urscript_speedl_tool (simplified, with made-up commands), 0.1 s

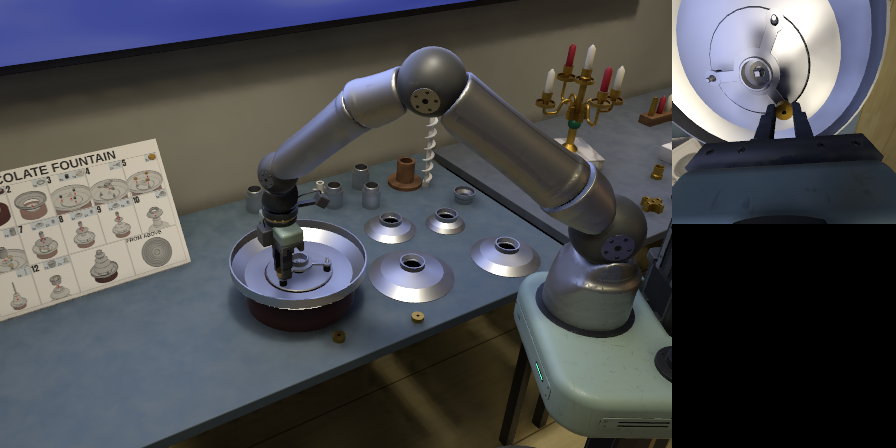R -102 756 998, 0 100 0, 49 0 -87, 23. Base. Camera 874, 0 54 84, 100 -1 0

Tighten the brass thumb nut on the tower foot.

speedl(in_tool([0.002, -0.003, 0.001, 0.00, 0.00, 1.98]), a=5)
rq_move(226)
set_base([0.000, 0.000, 0.00])
